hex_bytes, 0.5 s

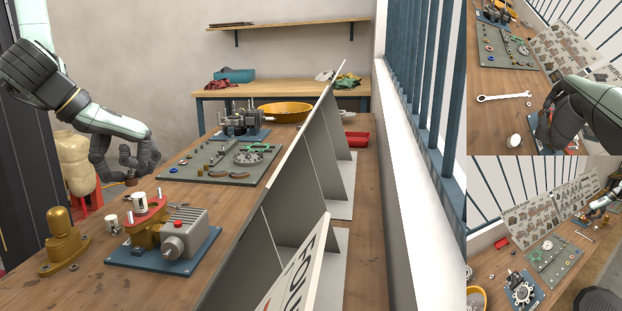R -211 262 660, 3 100 0, 93 -2 36, 9, tips 22 36 129, 24 73 131, 8 54 75, -13 52 67. Base. Camera 363, -2 32 95, 100 7 0

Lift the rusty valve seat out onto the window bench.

A2B71FABD800800800FFF800800800800800800800800800800800800800800800
